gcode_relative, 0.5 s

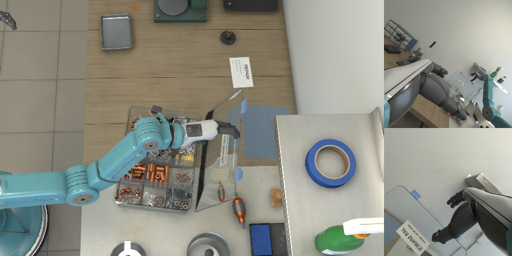R 643 -619 1191, 41 -35 -84, 63 -55 55, 84, tips 15 -3 124, 21 96 125, 4 96 125. L 434 81 1165, -21 -98 -5, -97 21 -8, 96, tips 15 12 123, 21 -106 124, 4 -106 125. Camera 172 -831 2501, 31 20 -93, 67 -74 7

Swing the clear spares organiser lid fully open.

T1 G91 G1 X-67.0 Y58.1 Z11.7 A0.1 B0.4 C0.1 S83.6
